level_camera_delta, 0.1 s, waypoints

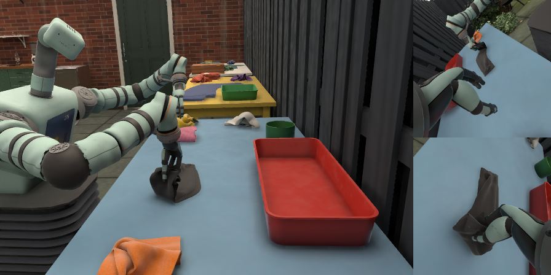R -122 369 858, -21 91 -36, 45 41 79, 3, tips 13 26 106, 18 41 105, 3 42 106. L -119 273 1270, 0 100 0, -16 0 99, 50, tips 13 -8 105, 18 -71 105, 3 -71 105. Base. Camera 425, -1 29 96, 100 4 0

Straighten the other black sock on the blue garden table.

R504500508487494506497t501517495i499495498m500495497 L500500501500499500499t500500500i500500500m500500500 B500499500
